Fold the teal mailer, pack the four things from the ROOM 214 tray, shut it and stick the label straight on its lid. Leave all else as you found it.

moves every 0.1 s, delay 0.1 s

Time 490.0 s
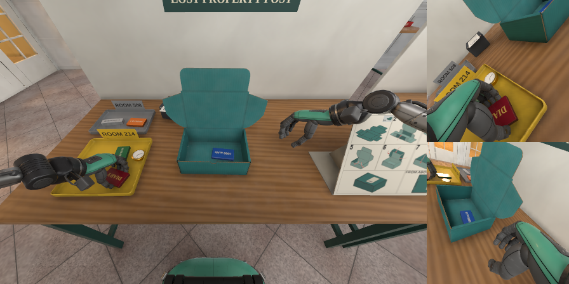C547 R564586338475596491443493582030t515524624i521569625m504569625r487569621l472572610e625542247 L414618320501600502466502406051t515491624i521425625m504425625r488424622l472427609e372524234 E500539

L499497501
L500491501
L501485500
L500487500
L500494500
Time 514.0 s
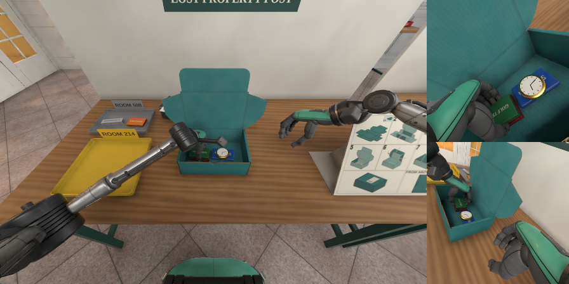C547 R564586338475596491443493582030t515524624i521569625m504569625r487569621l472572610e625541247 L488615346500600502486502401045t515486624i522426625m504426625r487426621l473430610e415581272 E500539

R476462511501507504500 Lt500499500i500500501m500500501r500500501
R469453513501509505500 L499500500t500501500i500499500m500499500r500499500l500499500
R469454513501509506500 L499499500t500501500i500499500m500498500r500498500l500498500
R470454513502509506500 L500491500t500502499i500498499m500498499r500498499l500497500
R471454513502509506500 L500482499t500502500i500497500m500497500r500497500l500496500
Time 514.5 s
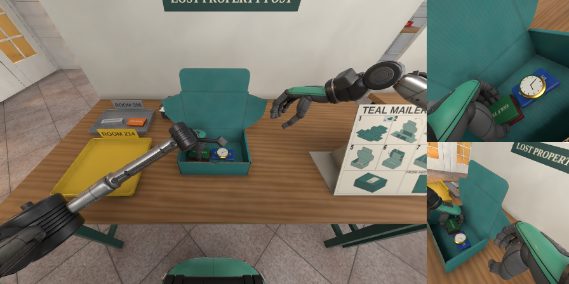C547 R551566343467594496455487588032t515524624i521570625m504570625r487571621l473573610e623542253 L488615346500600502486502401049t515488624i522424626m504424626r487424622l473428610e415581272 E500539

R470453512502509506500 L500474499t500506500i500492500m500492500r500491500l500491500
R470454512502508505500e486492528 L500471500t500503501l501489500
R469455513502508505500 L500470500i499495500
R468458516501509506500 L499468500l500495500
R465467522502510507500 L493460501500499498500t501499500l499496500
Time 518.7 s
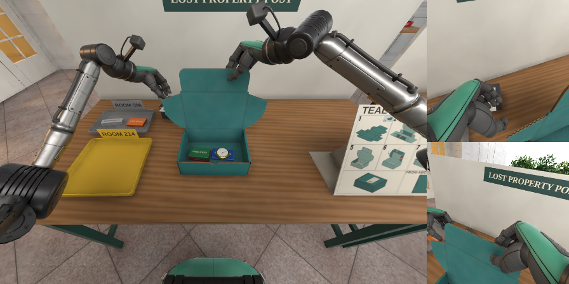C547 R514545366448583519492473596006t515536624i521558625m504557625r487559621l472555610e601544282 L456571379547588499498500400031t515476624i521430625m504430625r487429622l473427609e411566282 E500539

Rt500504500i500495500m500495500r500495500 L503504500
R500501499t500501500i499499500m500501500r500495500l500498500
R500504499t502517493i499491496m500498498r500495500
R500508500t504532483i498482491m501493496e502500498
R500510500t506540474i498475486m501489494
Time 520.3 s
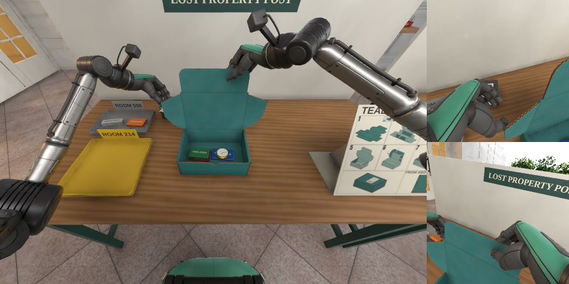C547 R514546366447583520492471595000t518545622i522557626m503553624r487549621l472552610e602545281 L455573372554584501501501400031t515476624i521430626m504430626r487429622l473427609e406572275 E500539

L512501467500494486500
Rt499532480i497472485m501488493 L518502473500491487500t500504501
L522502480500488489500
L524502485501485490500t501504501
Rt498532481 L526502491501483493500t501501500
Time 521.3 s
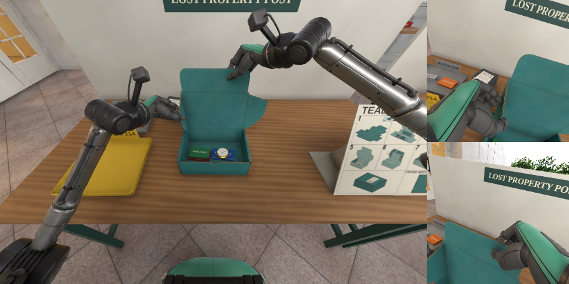C547 R514546366448583521492471595000t518545622i521557626m501552624r487549621l472551610e603545282 L473572352567564537548500412032t515477625i520429626m504430626r487429622l473427609e413591255 E500539

L518501507499481500500
L518502510499482501500
Rt495531482m499488494r501494497 L518502512500482501500
L517502513500484501500i501501500e524495520
L512501511500490500500e513493517
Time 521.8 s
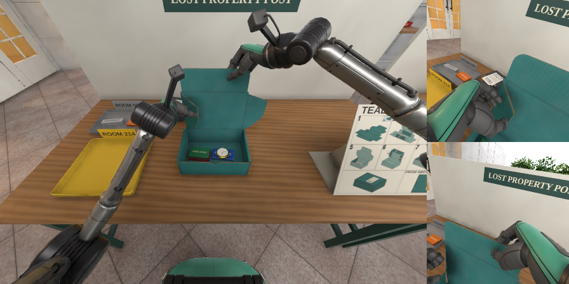C547 R514546366448583521492471595000t518545622i522556626m507553624r487549621l472552610e602545282 L480572356551564558575500434032t515477625i521430625m504430626r487429622l473427609e429594261 E500539

L506501508
L500501502499504501500i501499500
L494500496499509501500
L485500491500512501500i501498500
L478500488500514500500i500497500
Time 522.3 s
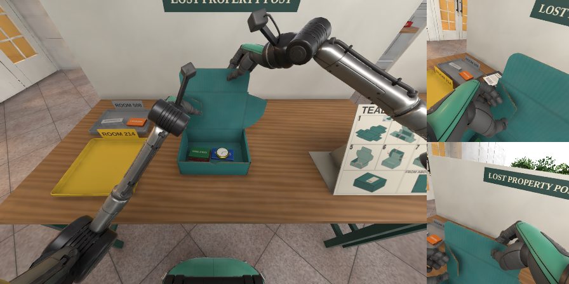C547 R514546366448583521492471595000t518544622i522556626m508553625r487549621l472552610e602545282 L482572357549564559577500436031t515477625i522432625m504430626r487429622l473427609e430593264 E500539

Rt494531482m497488493r502493497 L474500489500515500500i500497500
L471500493500516500500e461493480
Rm499487492 L466501499500516501500e459488481
L464497502500515500500i499500501e462485485
L474479502500510500500e475484500
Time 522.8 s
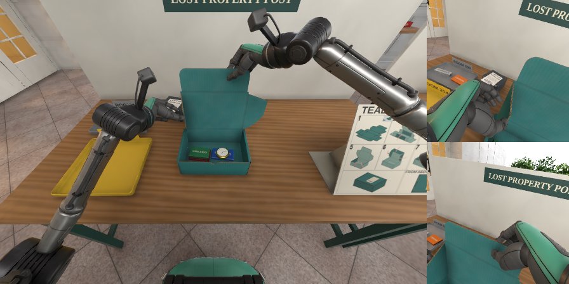C547 R514546366447583521492471595000t517544622i522556626m501552624r488549621l472552610e602545282 L469572352563564544557500418032t515477625i522429625m504430626r487429622l473427609e411591254 E500539

L488460500i499501500
L498450500501503502500
Ri497471484m504487492 L503452501501505503500
L509462504502509506500
L514473506504513509500
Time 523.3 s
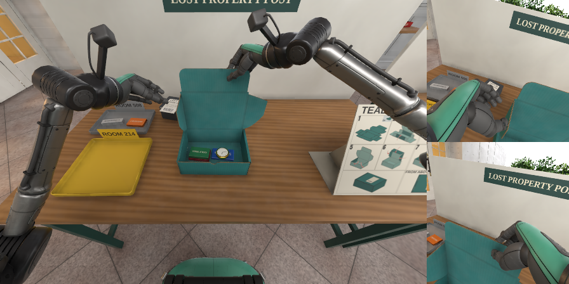C547 R514546366447582521492471595000t517544622i522556626m501552624r488549621l472551610e602545282 L462553351566565537547503412032t515477625i521430625m504430626r487429622l473427609e404582262 E500539

L517482508505514510500
L518486508505514509500
L520488508505514509500
L520488508505514509500
L519488508505514509500
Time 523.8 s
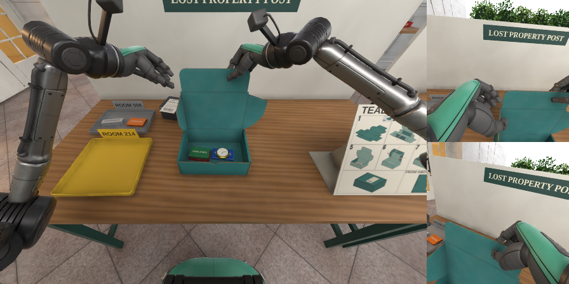C547 R514546366447583521492471595000t517544622i521556626m501552624r488549621l472552610e602545282 L471543354562573527522516404032t515477625i521430625m504430626r487429622l473427609e406574273 E500539

Rm504486491r501493496 L520488509504514509500
L524488512504514510500
L529489517505513509500
L534493524504510506500
L536496527502506503500
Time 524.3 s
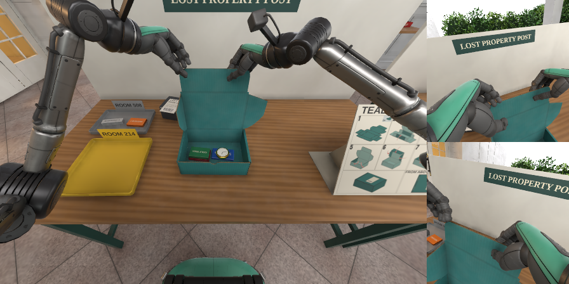C547 R514546366447583521492471595000t517544622i521556626m503552624r488549621l472551610e602545282 L483537359554582519494526404032t515477625i521430625m504430626r487429622l473427609e412565284 E500539

L524499520
L509500509
Rm502487492 L500501502500499500500
hold
hold
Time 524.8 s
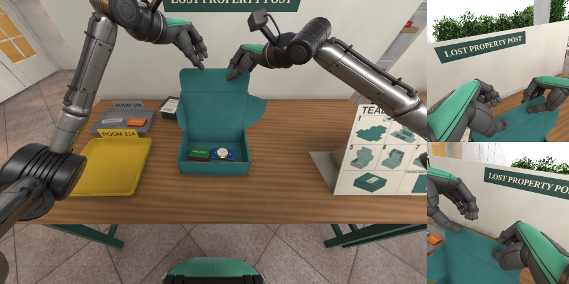C547 R514546366447583521492471595000t517544622i521556626m504553624r488549621l472552610e602545282 L493536366553583517488527405032t515477625i521430625m504430626r487429622l473427609e420561290 E500539

Rm499489494
hold
L500501502
Rm500487493 L499501503
hold
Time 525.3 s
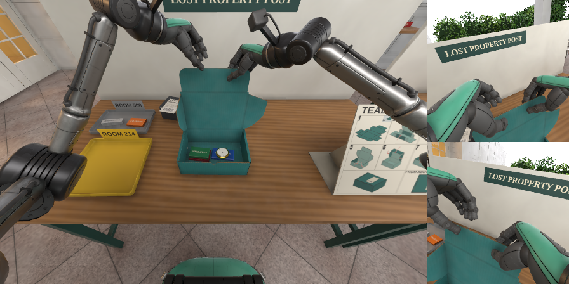C547 R514546366447583521492471595000t518544622i521556626m504553624r488549621l472551610e602545282 L492536366553583517488527405032t515477625i521430625m504430626r487429622l473427609e420561290 E500539

Rm503486492
Rt495532481m504486491
hold
R499507501t496517492i499484493m502493496r501497498 L505507503t500494500i500505500m500506500r500505500l500505500
R499499501t499500500i500499500m498499500r500499500 L513518505498500500500
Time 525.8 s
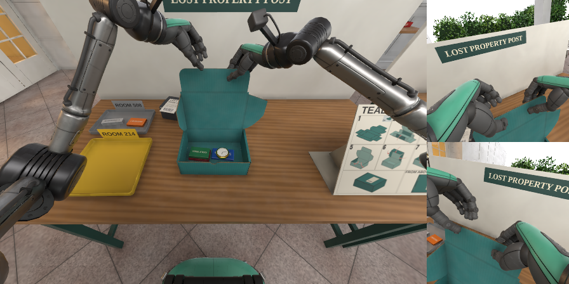C547 R514546366447583521492471595000t517544622i521556626m503552624r487549621l472551610e602545282 L492536366553583517488527405032t515477625i521430625m504430626r487429622l473427609e419561290 E500539

R499494501t500499500i500501500m498500500r500501500l500501500 L515525505t500494500i500505500m500506500r500505500l500505500
R499492501t500499500i499502500m499501500r500502500l500502500 L508522503t500495500i500505500m500506500r500505500l500505500
R506484501t500500499i500502499m499502499r500502500l500503500 L502516500500501500500t500495500i500505500m500506500r500505500l500505500
R519471501t500499499i500502499m499503499r500503500l500504500 L499510498t500495500i500505500m500506500r500505500l500505500
R535472504t499491500i500507500m500509500r499510500l500511500 L500505499500500500500t500494500i500505500m500506500r500505500l500505500
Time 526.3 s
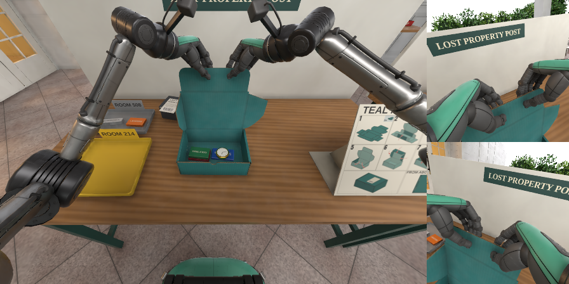C547 R514543366448583519492473596001t517541623i521559626m501554624r487551621l472553610e602543282 L497545367553584515487525404014t515468625i521438625m504440626r487438622l473435609e421565288 E500539

R547488508t498483501i500512500m501513501r499519501l500515500 Lt500494500i500505500m500506500r500505500l500505500
R553506511499500500500i499509500m501511501r499515501e520499480 L501501500t500494500i500506500m500506500r500505500l500505500
R554514511498501500500t499491501m502508501r501508500l500508500e519500480 Lt500494500i500506500r500505500l500505500
R547521512495502499500m502504501r501503499l500505499 L499500500t501491497i500505498m501503498r500507500l500507500
R535532514490504498500m502502500 Lt503474488i499513494m501506496r500506500l500507500
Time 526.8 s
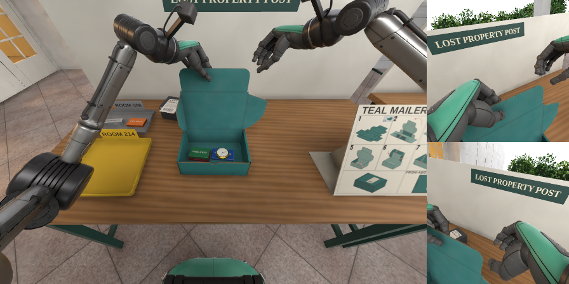C547 R538538370448584519492474596030t515524624i521570625m502568625r487569622l473570610e610540274 L497547367553584515487525404000t515462626i521444626m504448626r487445622l472443609e421566288 E500539

R521542515486506497500 Lt506460477i499521489m501511494
R509548514484507497500 Lt506458473i499524487m501513493
R498550511487506498500 L500501500t506459474i499526486m501514492r502507496l500501500
R487551507492504498500 L500505500t506460475r502508496
R486541503496502499500e492509505 L500508499r501506497
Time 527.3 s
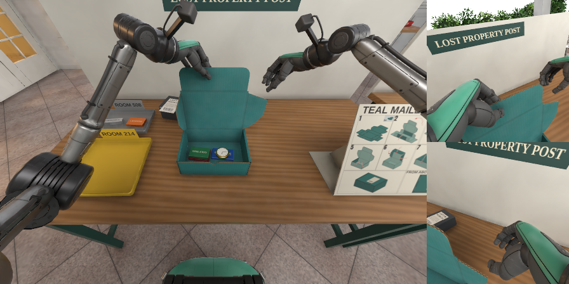C547 R548560376452588504501496600032t515523624i521570625m504570625r487571621l473573609e607544277 L497547367553584515487525404000t516457624i520444626m504448626r487451622l472450609e421566287 E500539

R492520501e497503502 L500512499t504460475
R499504500 L500513500
L501513501
L501513502t505460474i498525488m500513493
hold
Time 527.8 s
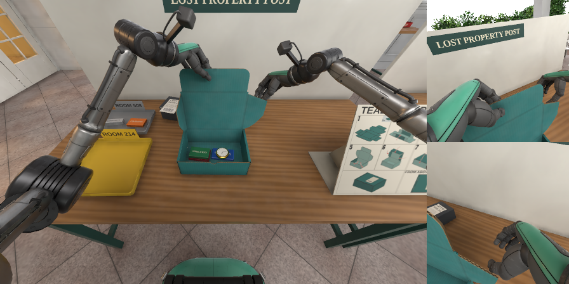C547 R544570378453588501503500600032t515523624i521570625m504570625r487571621l473573609e605547279 L496548367553583517488527405000t517457624i522444626m505448625r487451621l472450609e420567287 E500539

hold
hold
hold
R499500502
hold
R500501502
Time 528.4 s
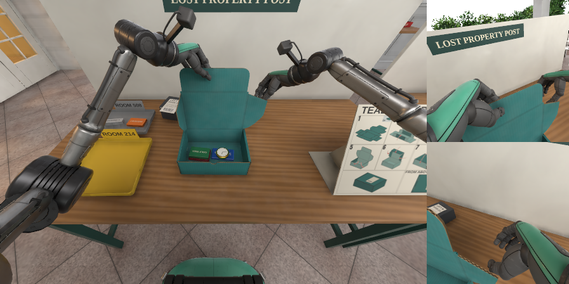C547 R544570378453588501503500600032t515523624i521570625m504570625r487571621l473573609e605547279 L496548367553583517487527405000t517455623i520443626m504447626r487451622l472450609e420567287 E500539

hold
hold
R505501483500502505500
R509502465500504511500
R505502457500505514500
R496501461501505514500t499498500
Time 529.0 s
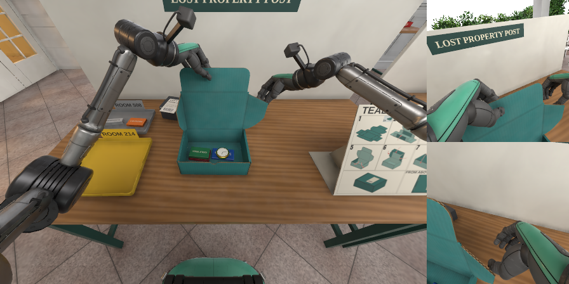C547 R546570371447584503506500600030t516525624i521570625m504570625r487571621l473573609e611548271 L497548367554583516487527405000t518455623i520443626m504448626r487451621l472450609e421567287 E500539

R487500468501507514500
R481501474501509513500t500496501
R477501480501512512500
R475502485501514510500t501495501
R473502491501516507500t501495501
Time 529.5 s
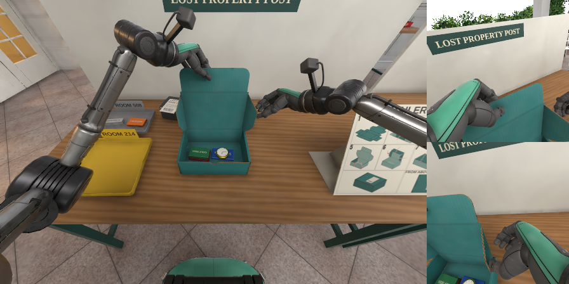C547 R539570355430570516521499598030t514525624i521570625m504570625r487571621l473573609e620548257 L496548367553583516487527405000t518455623i520443626m504447626r487451622l472450609e420567287 E500539

R472501496501518504500e488517514
R476499500501520502500
R479499502501520501500t501501500i501500500
R481500504500519500500t500502499
R482500506500519500500t500503499
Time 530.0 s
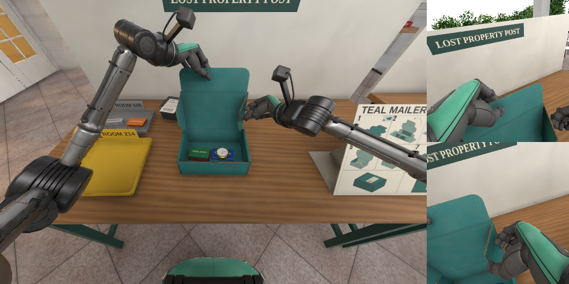C547 R527570353434564540552500585035t515521625i520571625m504570625r487571621l473573609e613557263 L496548367553583516487527405000t518455623i520443626m504447626r487451622l472450609e420567287 E500539

R483500508500519500500i501498500
R484501510500519500500e464513529
R484501512500519499500e462509529
R485501513500517499500i501499500e462506526
R489501511500511499500
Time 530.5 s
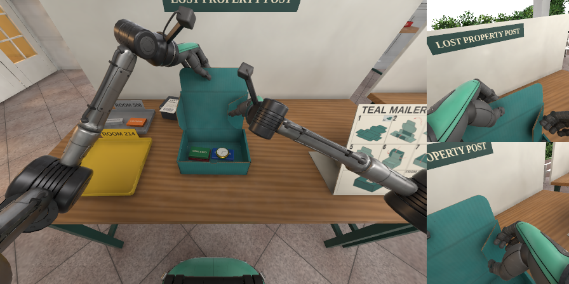C547 R520570357452564560578500563032t515523624i521570625m504570625r487571621l473573609e597565277 L496548367553583517487527405000t518455623i520443626m504447626r487451622l472450609e420567287 E500539

R495502508
R501502501499497500500i501502501
R507501496499491500500
R515501491499488499500i500503501
R521501488499486500500
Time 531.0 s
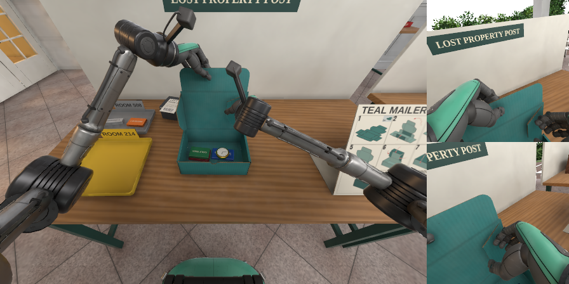C547 R518570358454564562580500560031t515523624i522568625m504570625r487571621l473573609e594566279 L497548367553583517487527405000t518455623i520443626m504447626r487451622l472450609e421567287 E500539

R526501489499485500500i500503500
R529501492499484500500i500503500
R534501497499484500500
R536503498499484499500i499500500 L501511501
R523509487499485495500i499499500e527473468 L501509501
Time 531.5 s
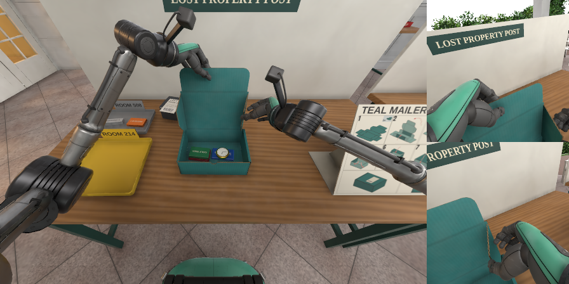C547 R531570352439564547561500579033t515523624i522572626m504570625r487571621l473573609e614558262 L496548367553583517487527405000t518455623i520443626m504447626r487451622l472450609e420567287 E500539

R506516474498487491500e517480477 L501506501
R496520466498488489500 L501505501
R494522466497489488500 L501503501
R493521472497488488500
R492519480497488488500
